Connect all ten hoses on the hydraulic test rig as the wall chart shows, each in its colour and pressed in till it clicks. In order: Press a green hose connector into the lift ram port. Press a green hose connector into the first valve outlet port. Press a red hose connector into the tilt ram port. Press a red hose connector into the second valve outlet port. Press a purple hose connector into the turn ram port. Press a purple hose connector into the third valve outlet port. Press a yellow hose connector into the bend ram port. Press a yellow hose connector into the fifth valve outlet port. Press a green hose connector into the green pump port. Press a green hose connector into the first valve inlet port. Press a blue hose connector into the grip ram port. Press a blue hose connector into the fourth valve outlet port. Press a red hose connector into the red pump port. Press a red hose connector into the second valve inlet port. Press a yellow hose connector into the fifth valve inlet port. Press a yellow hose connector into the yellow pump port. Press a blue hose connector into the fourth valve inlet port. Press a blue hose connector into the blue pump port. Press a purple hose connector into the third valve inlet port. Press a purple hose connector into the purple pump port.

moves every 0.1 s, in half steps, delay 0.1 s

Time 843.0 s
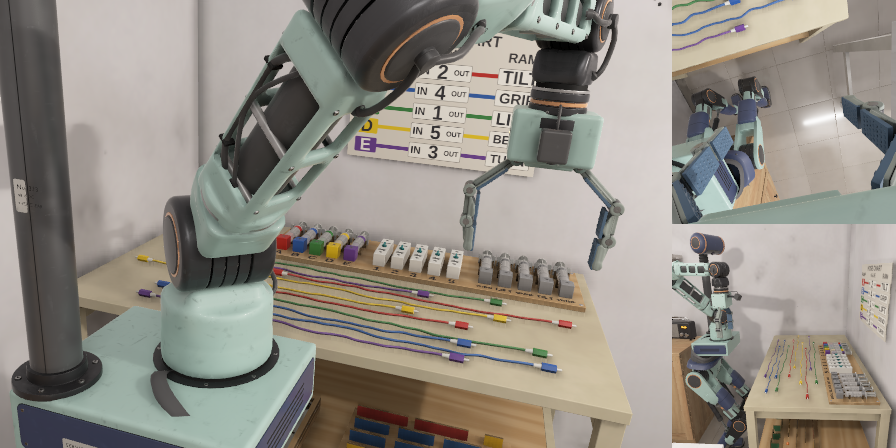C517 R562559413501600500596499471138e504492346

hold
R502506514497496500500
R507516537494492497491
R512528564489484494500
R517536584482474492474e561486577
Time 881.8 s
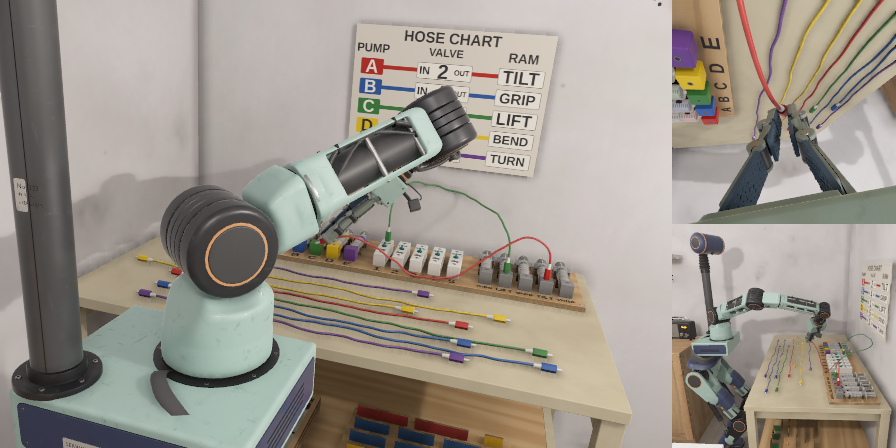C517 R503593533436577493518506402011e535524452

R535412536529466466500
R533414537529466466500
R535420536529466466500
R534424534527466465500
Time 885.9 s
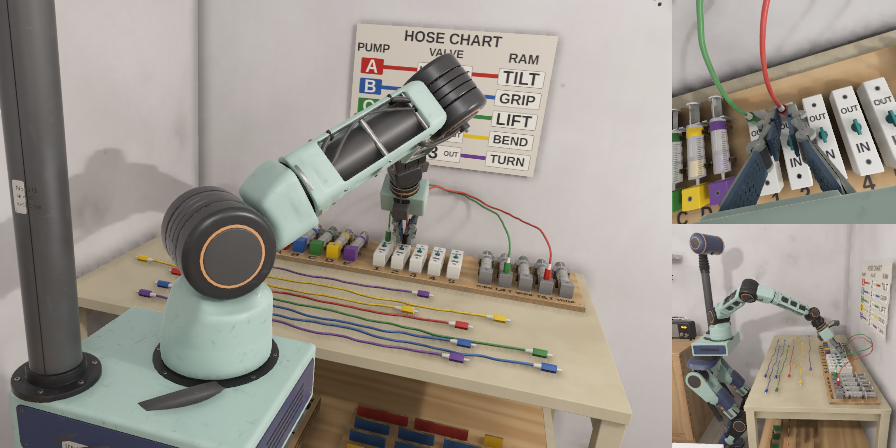C517 R546605566516580558596503471011e535515444

hold
R500496500
hold
hold
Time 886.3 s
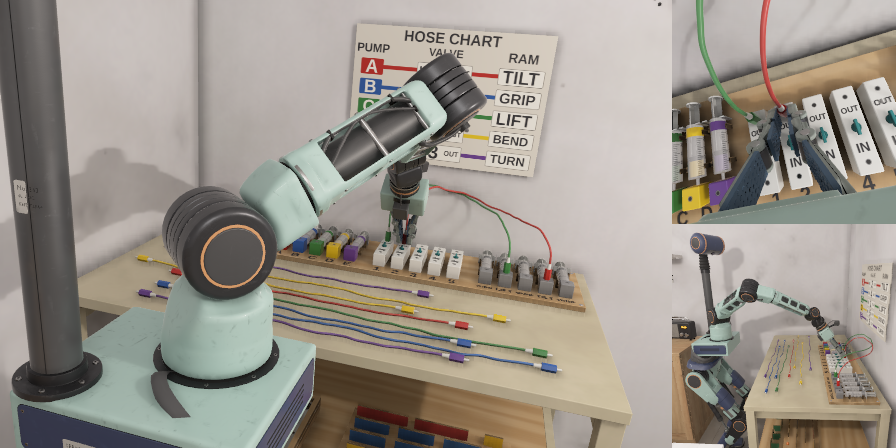C517 R546605566516580558596503471011e535515444

R500498500500500500517
hold
hold
hold
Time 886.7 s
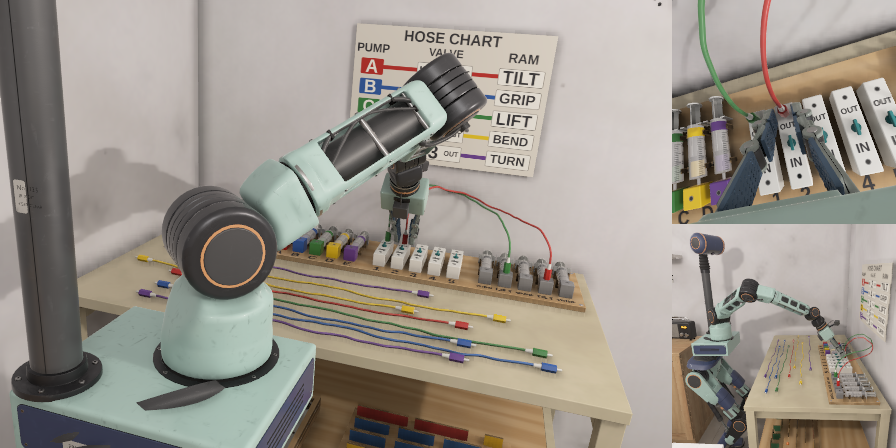C517 R546605566516580558596503471028e535515444

hold
hold
R500502500
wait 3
R498486491493494495500
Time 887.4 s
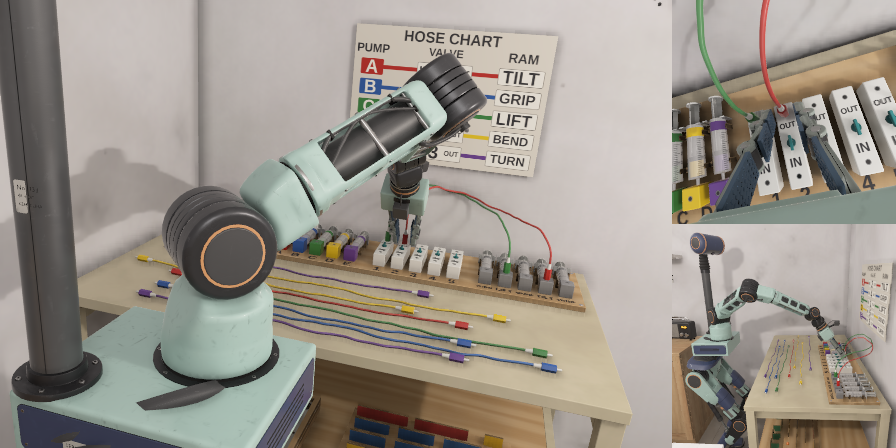C517 R546605566516580558596503471028e535515444

R495470480483486491500
R492454467471478486500
R489450458463472482503
R487458455460470482500
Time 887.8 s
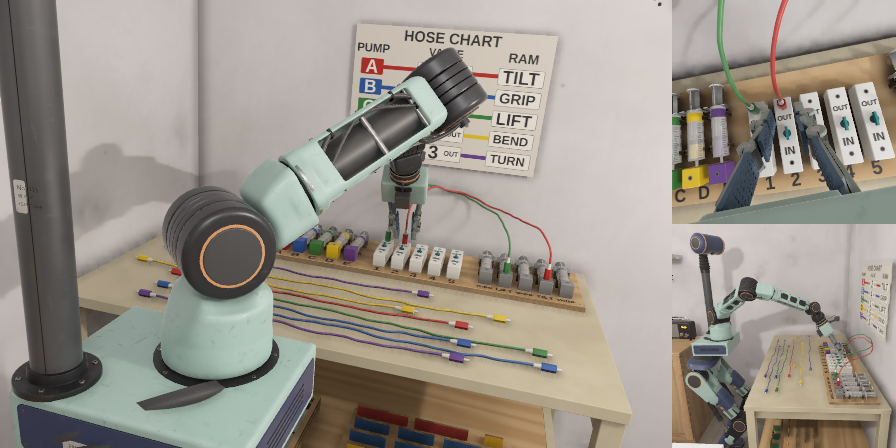C517 R546599562516585550598493480028e535513443

R490470456457470482506
R491482454456468481500
R493488453457468479504
R495492453459470478500
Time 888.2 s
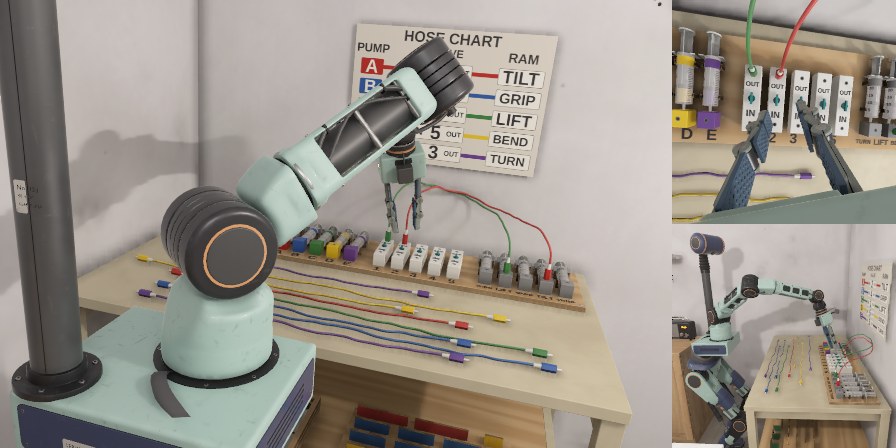C517 R544592552520594526597477508037e530510447

R495492453459470478504
R496494450457470479500
R497496449457470479505
R497502449457468479500e486508523
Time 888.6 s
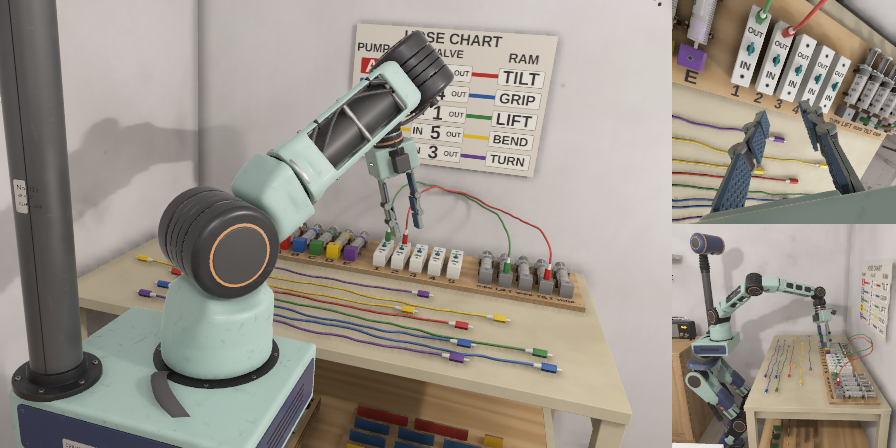C517 R543590542533594503587469538044e524508452

R498506450457468479500e490514522
R501516456457470479500e489518526
R499522460457470479500e493528528
R499528466457470479500e491532529
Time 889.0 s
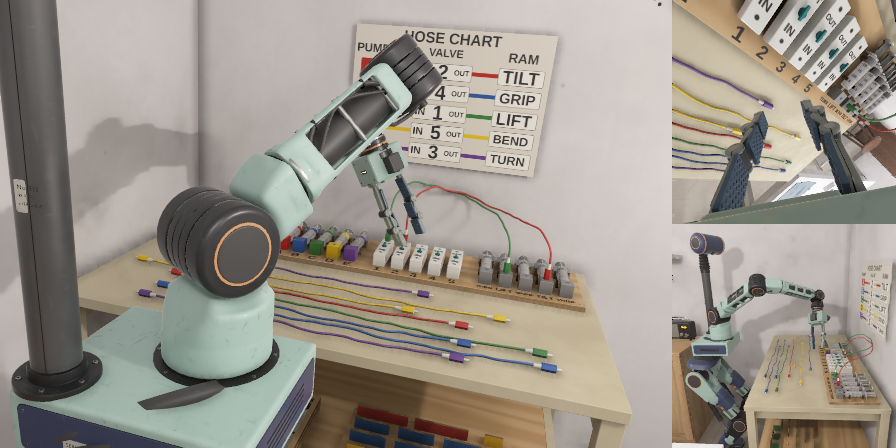C517 R543592531548586485570473566049e522510457

R500530470460470479500
R501530475463472480500
R503532479466474483500
R507536483472480487500
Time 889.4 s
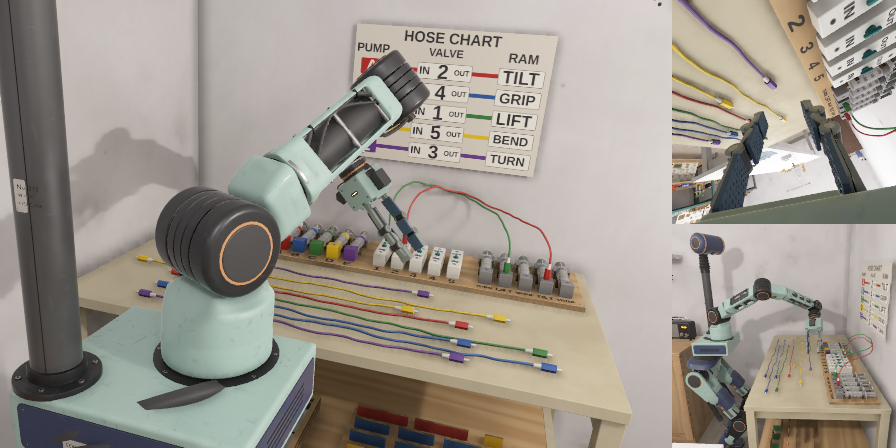C517 R543598524566571474548487587049e519516463

R509542483479484489500
R511542488485488492500
R510538493488492495500
R507524499493496498500
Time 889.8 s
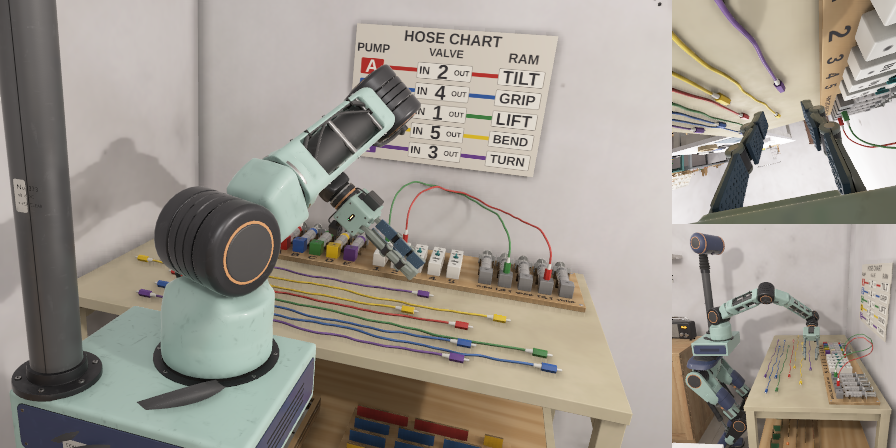C517 R545607521575560472536498593049e517522468

R503508500499498499500
hold
hold
R504506499500498500493
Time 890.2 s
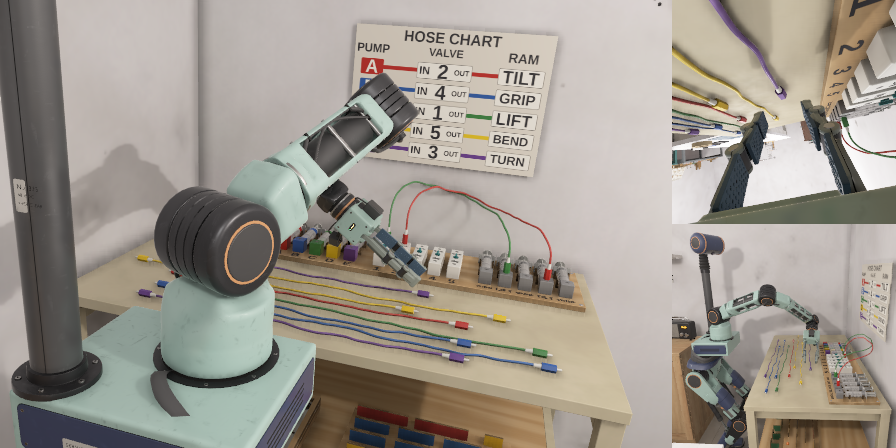C517 R545610521577558472534500594049e517524469

R507514496500496500479e513512496
R512522495500494500500
R512526495501494499486
R509522498501496499500
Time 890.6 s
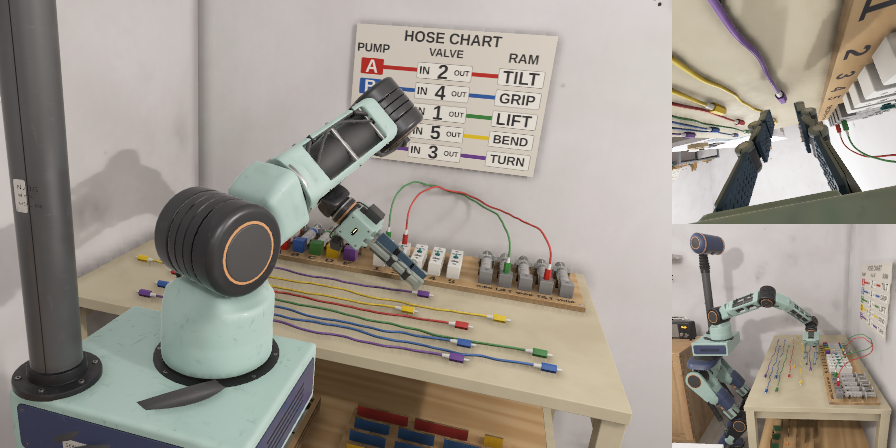C517 R547613520577558474531501595028e519526468

R506516497
R503514497500498500500
R501514499
R500510500
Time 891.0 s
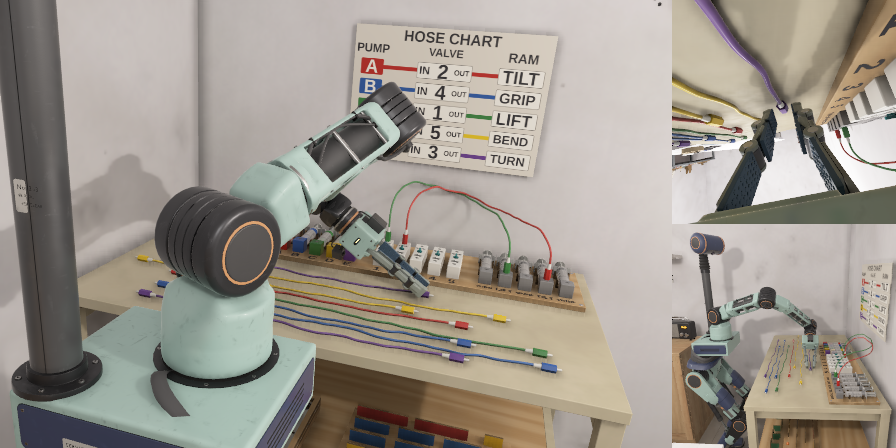C517 R548616520578557476529500596024e520527468

hold
hold
R499504501499500501476
hold
hold
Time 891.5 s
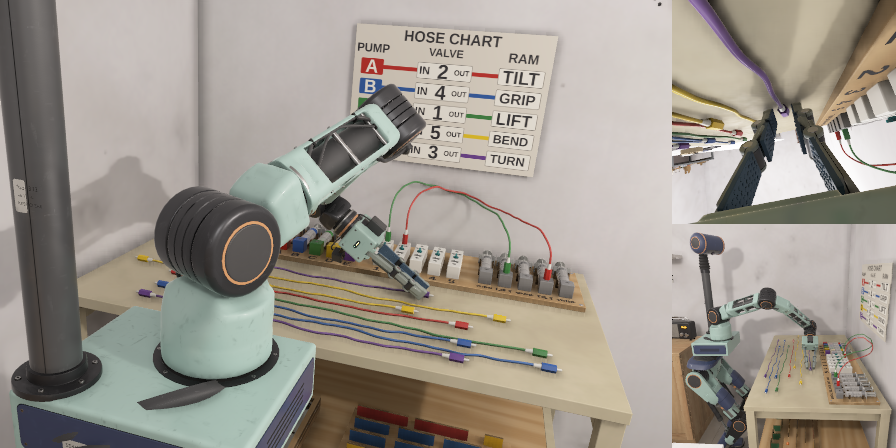C517 R549617519579557476529500596024e520528468

hold
hold
hold
hold
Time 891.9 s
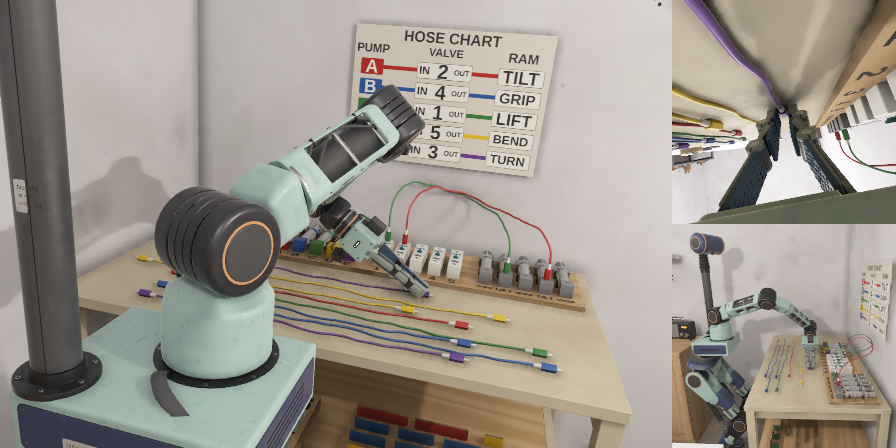C517 R549617520579557476529500596013e520528468

hold
R494482500508506506500
R491460502518514511500
R498438504529524514500
R508432503534530517500
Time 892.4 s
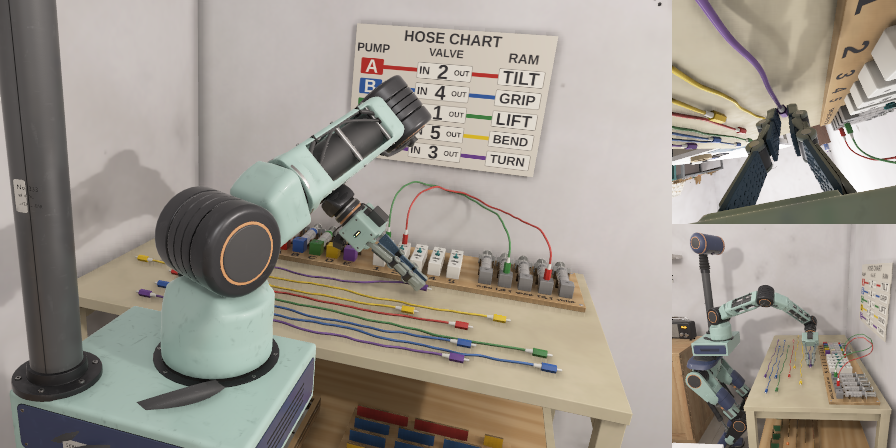C517 R547612520574563476536493593013e522524466

R517438501539532519500
R521448500540532521500
R527456500540532521500
R531458499540532521500
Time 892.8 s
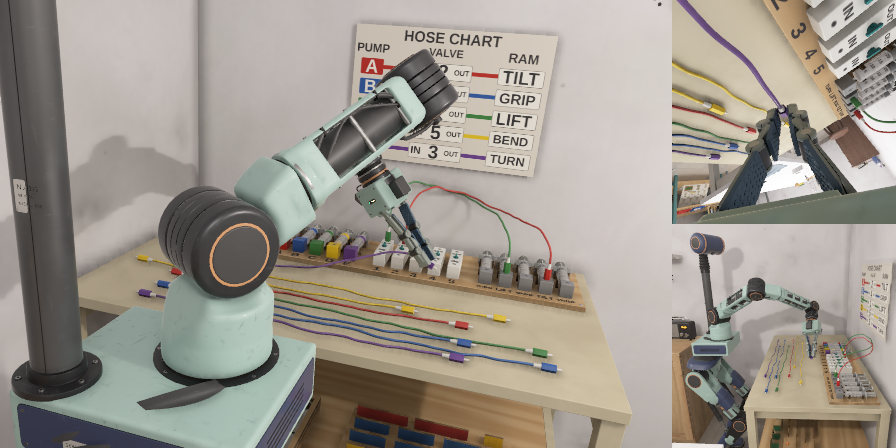C517 R551599520557580482559475577013e528514454

R536464498540532521500
R540470499540532521500
R547480498540532521500
R552486499540532521500
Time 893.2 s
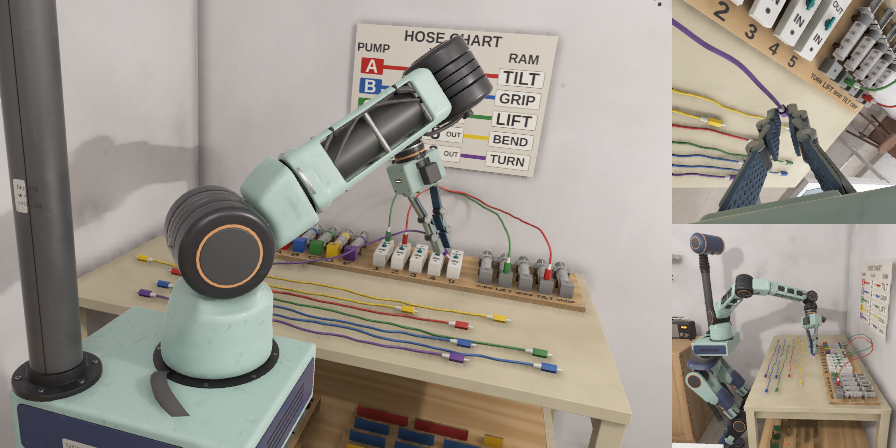C517 R559591520541591496580467550013e535509439

R555494501540532521500
R558498507541532522500
R556502511540530521500
R556502517541532519500
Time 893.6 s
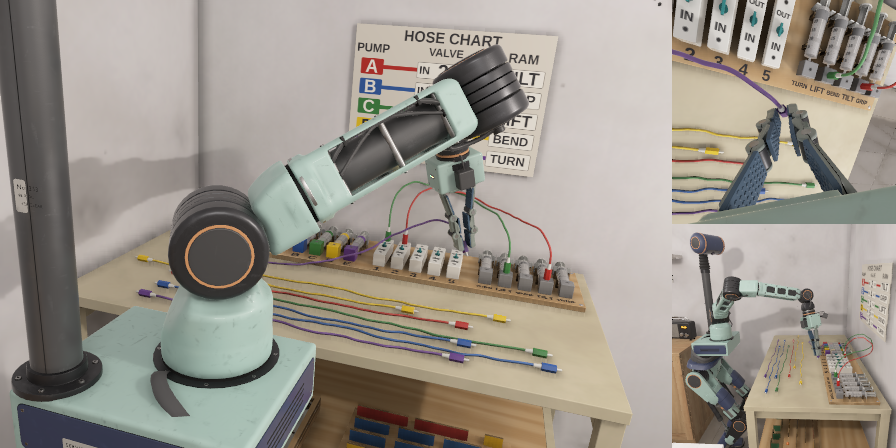C517 R571590521526595516594471519013e543511424

R551502524541532519500
R548502527541532519500
R540506526539530519500
R531512523533526516500
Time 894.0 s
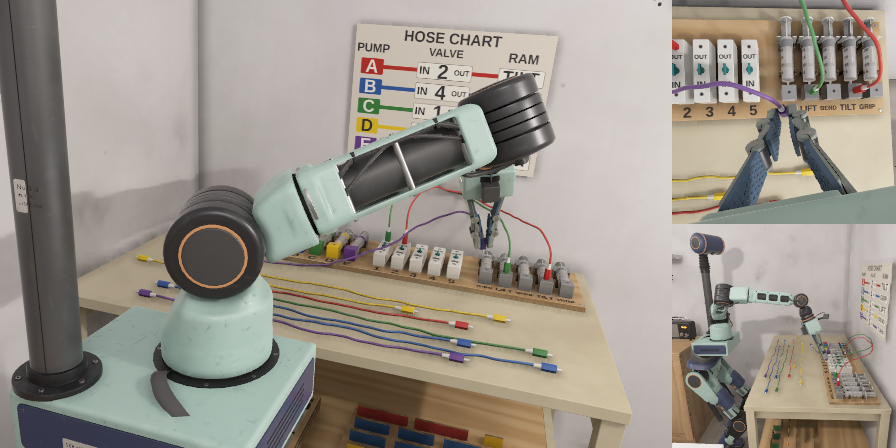C517 R582590526519590539598485489013e549518414

R526526523526520511500
R520536522518514508500
R513542518514510506500
R506540513511508503500
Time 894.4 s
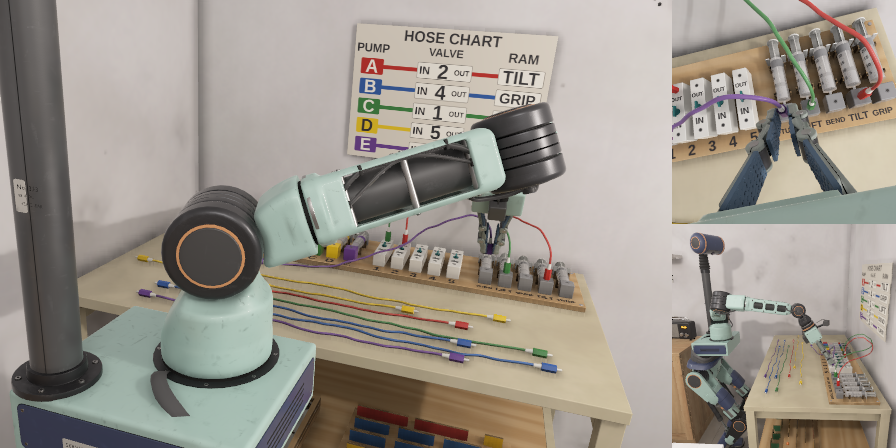C517 R587596531517584551596497473013e552525411

R501524504507504502500
hold
R500500500
R499500501
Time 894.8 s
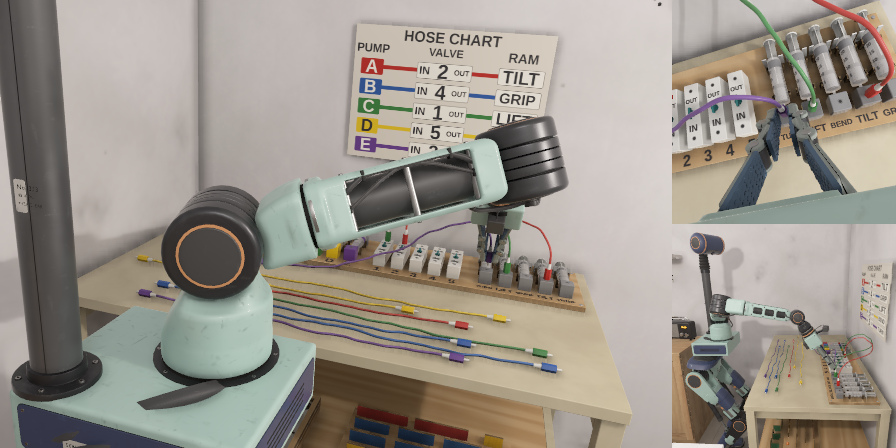C517 R588600532517582555596500471013e553529410

hold
hold
R500506500
R499512501e497492506
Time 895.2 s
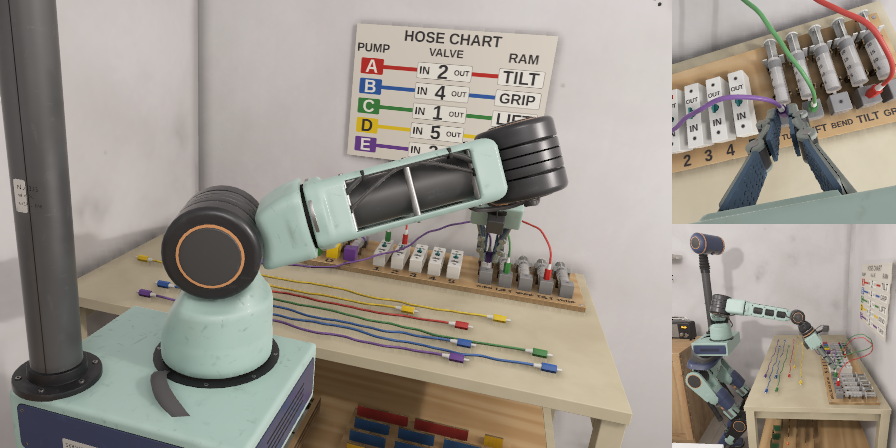C517 R588600532517582555596500471013e553529410

R499512501e495488507
R500508500e497492506
R500510497e500498503
R499514499
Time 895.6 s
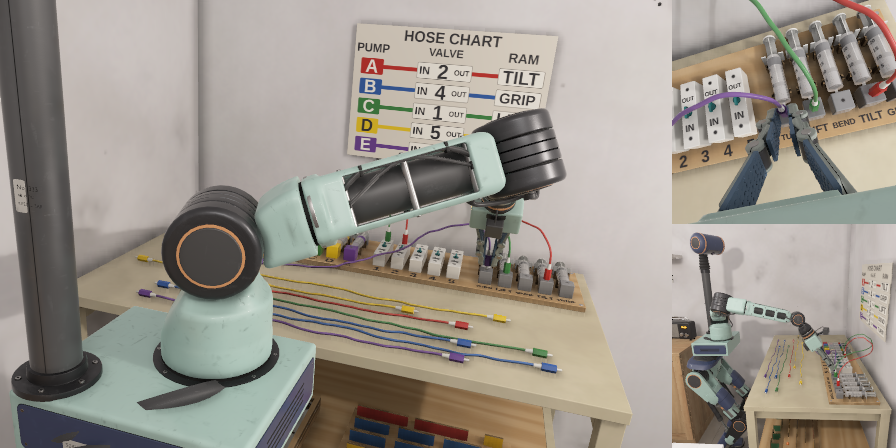C517 R588603533517582555596500471013e553527411

R499518499
R500520497
R500524497
R500528497
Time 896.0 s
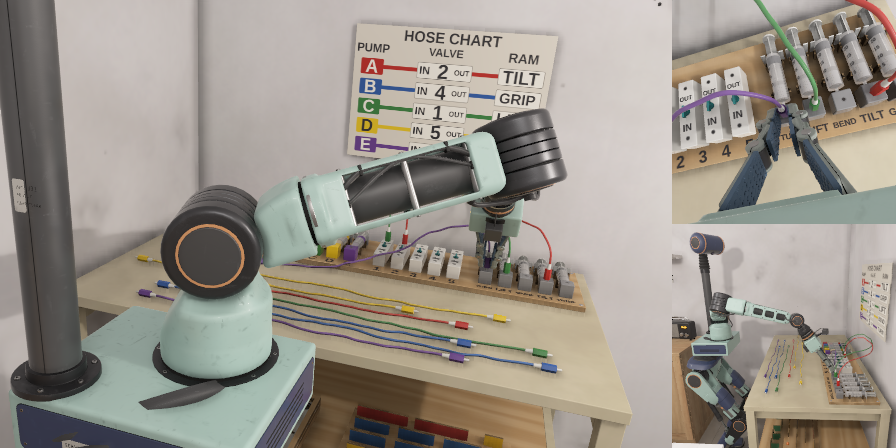C517 R588604533517581556596499471013e553527411

hold
hold
R499508499499500501500
R500500500
